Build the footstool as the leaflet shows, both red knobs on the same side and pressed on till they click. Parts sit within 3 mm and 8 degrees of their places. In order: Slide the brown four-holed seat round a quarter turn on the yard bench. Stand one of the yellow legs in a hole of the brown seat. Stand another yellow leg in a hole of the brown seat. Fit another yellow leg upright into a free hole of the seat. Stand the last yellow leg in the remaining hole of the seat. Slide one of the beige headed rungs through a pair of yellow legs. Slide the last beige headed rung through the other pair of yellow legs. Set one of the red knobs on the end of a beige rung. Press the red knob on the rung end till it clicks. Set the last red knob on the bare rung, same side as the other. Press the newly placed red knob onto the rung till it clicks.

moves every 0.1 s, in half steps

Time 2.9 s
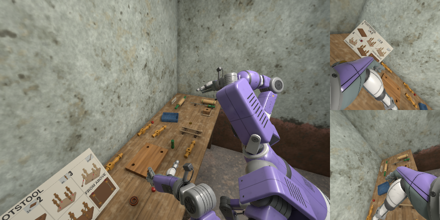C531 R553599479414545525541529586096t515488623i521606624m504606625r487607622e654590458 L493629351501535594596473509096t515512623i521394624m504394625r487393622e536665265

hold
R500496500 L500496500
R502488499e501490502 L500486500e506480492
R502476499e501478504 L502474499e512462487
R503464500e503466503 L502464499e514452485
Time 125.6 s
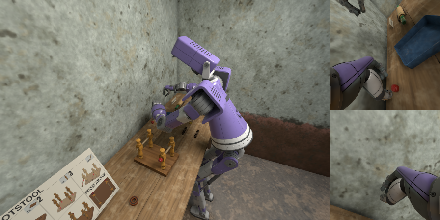C531 R493654586460587529430450551008t515535624i523558625m506558625r490541566e602645559 L464693544469595499502500400041t515481624i524425625m506426625r490460566e494646448

L497520499
L494534501
L491542500
L491542500
L491534500t500496500i500503500m500503500e497494504
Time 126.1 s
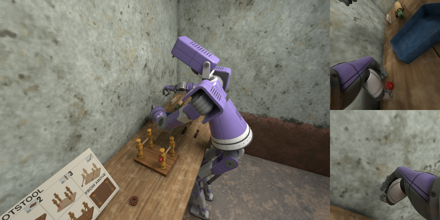C531 R493654586460587529430450551008t515535624i523558625m506558625r490541566e602645559 L463702544469595499502500400041t515481624i524425625m506426625r490460566e496647450

L494522501t500494500i500505500m500505500
L493512499t500494500i500505500m500505500
L498506501t500495500i500505500m500505500
Lt500496500i500505500m500505500
Lt500496500i500505500m500505500
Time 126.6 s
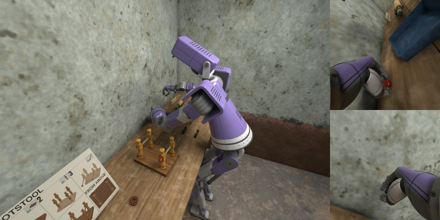C531 R493654586460587529430450551008t515535624i523558625m506558625r490541566e602645559 L462704544469595499502500400024t515473624i524434625m506434625r490460566e495646450

Lt500496500i500505500m500505500
Lt500495500i500505500m500505500
Lt500501500i500505500m500501500
Lt500496499i500502500m500503499
Lt501489497i499503499m500505498r500500498
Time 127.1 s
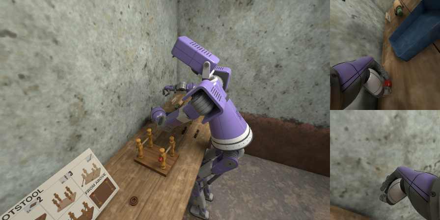C531 R493654586460587529430450551008t515535624i523558625m506558625r490541566e602645559 L462704544469595499502500400020t515472625i524438626m506437626r490460566e495646450

Lt502482495i499505498m500508497r500500497
Lt501486496i499505498m499506497r500500497
R499500498 Lm499507497r500500497
R499502489494500501500 L500496500r500500497
R496504475487500502500 L500488500r500500497
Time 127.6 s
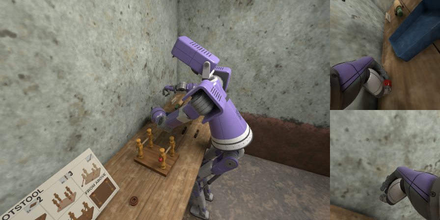C531 R493654585460587528430451552008t515535624i523558625m506558625r490541566e602645559 L462704544469595499502500400018t516470624i524438625m506437626r490460561e495646450

R492510453479500502500 L500470500
R487514433467500501500 L499454498i499506498r500499497
R484518414457500504500 L496440491501498497500
R484520401451500504500 L492434479498494492500r500499498
R483522394448500504500 L485444456496486482500t500487496r500499499
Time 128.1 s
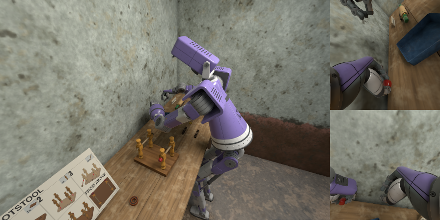C531 R489658563457590496432470567008t515535624i523558625m506558625r490541566e597652553 L461690541473596498505499400017t515470624i524438625m506437626r490459557e491645447

R481522395448500504500 L475458432494476474500t500486496i499506498m500508497r500499499
R480524396450500503500e476536456 L466476405494468465500t501484496i499507498m500509497r500499499
R482524397450500503500 L461484390493464459500t501483495i499508497m500509496r500499499
R482524397450500503500 L459488382492462457500
R483526394448500504500 L458488380492460457500m500510496e477494427
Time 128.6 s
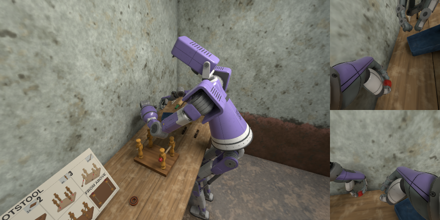C531 R484664537454580460432498573008t515535624i523558625m506558625r490541566e590662540 L454685518503599489529489405017t515470624i524439625m506437626r490457556e485645432

R481528395448500504500 L458488376494458456500
R482526397449500505500 L458486376496458457500
R483528394449500505500 L460482375499458458500
R484526396451502504500 L463480376499460458500
R483528394450502503500e505514442 L463480377500460460500
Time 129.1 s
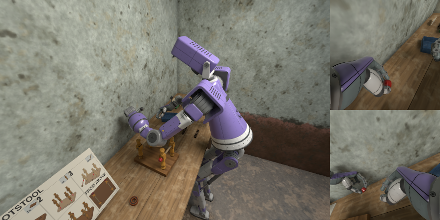C531 R479670505451548427432531566008t515535624i523558625m506558625r490541566e589670520 L444679482547588498556468424017t515470624i524439625m506437626r490457556e482643411

R481528395450500503500e510504475 L463480377501458462500
R483530394448500504500e507502483 L466480374504458462500
R482528393449500505500e504502485 L469480370505456462500
R484528401453500505500e498502492 L472482368508456462500
R488522417462500504500e492500502 L476482371511456463500
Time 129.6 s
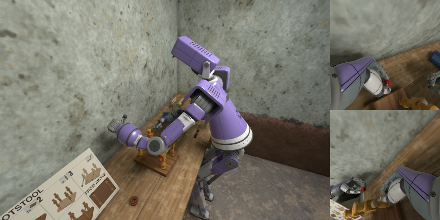C531 R474676477450510414430554547008t515535624i523558625m506558625r490541566e590671515 L436673450570567526568450446017t515470624i524439625m506437626r490457556e484640393

R490518440471500501500e490500507 L483486372516456465500
R493510463482500500500e492500502 L495492377520456468500
R498506483491500500500e497500499 L507506385525458470500
Re501500497 L521518403530462471500
R500500500 L531528428530470476500
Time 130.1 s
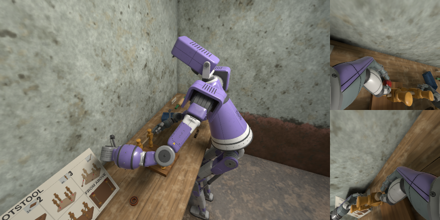C531 R473677470450500414430559541008t515535624i523558625m506558625r490541566e589671515 L437673422568536564570440460017t515470624i524439625m506437626r490457556e494640376

L534530452526478485500
L527524478518488491500
L517514494509494496500
L507506501t501489497i499504499m500507497
L504504503
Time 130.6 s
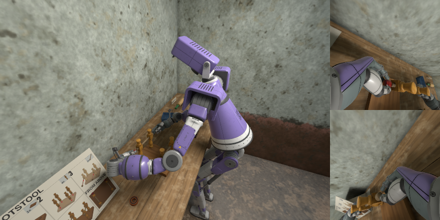C531 R473677470450500414430559541008t515535624i523558625m506558625r490541566e588671515 L442677418564525573570441459017t515470624i524439625m507437626r490457556e503644372

L501500502
hold
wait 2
R502502499
hold
R502500499
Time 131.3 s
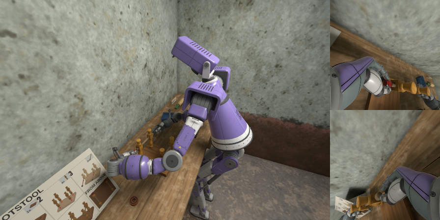C531 R473677470450500414430559541008t515535624i523558625m506558625r490541566e589671514 L442677418564525573570441459017t515470624i524439625m507437626r490457556e503644372

hold
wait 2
R498500496
R496500491 L501498502498498501500
R491500487 L504496504495496503500
R490500485 L505496506495496503500
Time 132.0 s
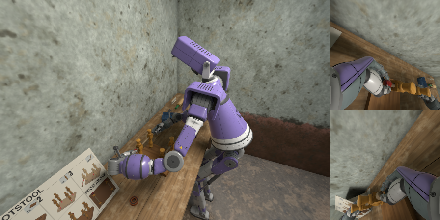C531 R472677468450500414430559541008t515535624i523558625m506558625r490541566e588671513 L443676419562527573571441462017t515470624i524439625m507437626r490457556e504644371

R494500487 L505498506496496502500
R496500493 L504500509
L505500511
L508500512
L507500510
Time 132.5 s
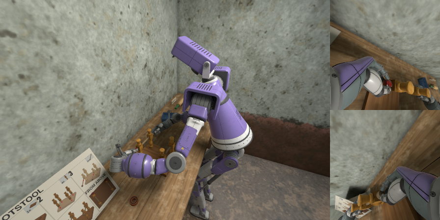C531 R472677467450500414430559541008t515535624i523558625m506558625r490541566e587671511 L444676422561528574572441464017t515470624i524439625m507437626r490457556e507645370

L504500509
hold
hold
hold
R499500498
L500500500500502500500
